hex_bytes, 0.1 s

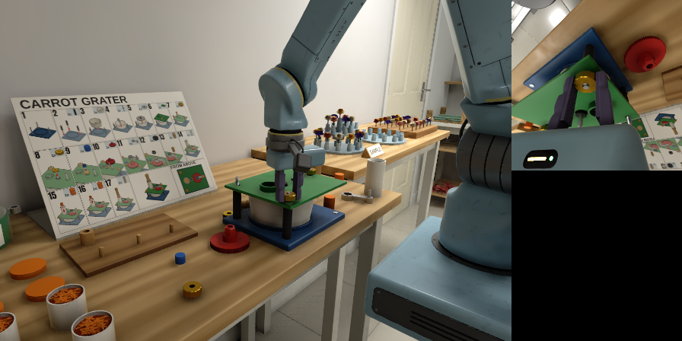R 54 222 609, 0 100 0, -90 0 -43, 25. Camera 328, 0 28 96, 100 -2 0

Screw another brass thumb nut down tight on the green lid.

7D77F7801802808ABDC63
